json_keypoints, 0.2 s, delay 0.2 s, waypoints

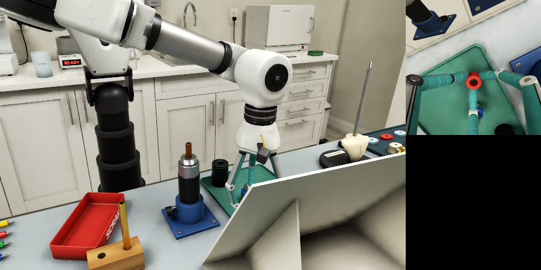R 492 209 32, -1 -1 -100, -85 -53 1, 19, tips 0 -15 198, 14 8 199, -14 8 199. Base. Camera 927 -98 432, -84 37 -40, 40 91 0
{"arm": {"points": [492.2, 209.6, 152.4, 507.9, 219.2, 32.2, 475.2, 198.5, 32.6], "thumb": [0.0, -15.4, 198.3], "index": [13.8, 8.2, 198.7], "middle": [-13.8, 7.8, 198.9]}, "base": [0.0, 0.0, 0.000]}

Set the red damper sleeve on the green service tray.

{"arm": {"points": [491.5, 209.0, 137.7, 501.8, 215.2, 17.7, 481.5, 202.4, 17.8], "thumb": [0.0, -0.2, 193.1], "index": [-6.2, -3.9, 189.9], "middle": [8.2, -4.2, 188.9]}}
